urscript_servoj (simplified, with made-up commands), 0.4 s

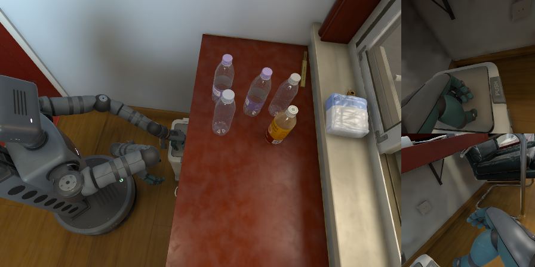R joints 84 13 -136 119 -116 116 74, 351 -216 483, 74 -34 -58, -42 -91 0, 80, tips 15 -1 124, 21 94 126, 4 94 125, -13 95 122, -28 95 107. L joints 65 -5 -100 51 -134 36 -115, 516 -145 386, -7 -22 -97, -95 31 0, 21, tips 15 -29 124, 21 -64 126, 4 -64 125, -12 -65 122, -28 -67 109. Torso joints 346. Camera 258 -583 1609, 29 32 -90, 79 -62 3
right: servoj([1.4735, 0.2222, -2.3778, 2.0757, -2.0249, 2.0175, 1.2869])
right: rq_move(42)
right: set_thumb([0.015, -0.001, 0.124])
right: set_index([0.021, 0.094, 0.126])
right: set_middle([0.004, 0.094, 0.125])
right: set_ring([-0.013, 0.095, 0.122])
right: set_little([-0.028, 0.095, 0.107])
left: servoj([1.1317, -0.0889, -1.7378, 0.8856, -2.3402, 0.6308, -2.0029])
left: rq_move(200)
left: set_thumb([0.015, -0.029, 0.124])
left: set_index([0.021, -0.064, 0.126])
left: set_middle([0.004, -0.064, 0.125])
left: set_ring([-0.012, -0.065, 0.122])
left: set_little([-0.028, -0.067, 0.109])
set_torso([0.346])

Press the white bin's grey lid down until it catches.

right: servoj([1.4741, 0.2222, -2.3777, 2.0751, -2.0250, 2.0168, 1.2855])
right: rq_move(41)
right: set_index([0.021, 0.095, 0.126])
right: set_ring([-0.013, 0.094, 0.122])
right: set_little([-0.028, 0.096, 0.106])
left: servoj([1.1093, -0.0981, -1.7253, 0.8526, -2.3438, 0.6085, -2.0310])
left: rq_move(202)
left: set_thumb([0.015, -0.030, 0.124])
left: set_index([0.021, -0.064, 0.125])
left: set_middle([0.004, -0.065, 0.125])
left: set_little([-0.028, -0.068, 0.109])
